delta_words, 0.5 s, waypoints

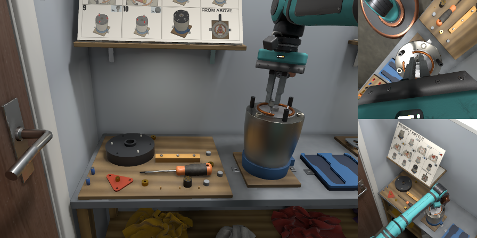R 250 215 630, -9 98 -15, -86 0 51, 11. Base. Camera 451, 1 41 91, 100 -3 0

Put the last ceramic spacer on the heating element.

R down 6 close 3
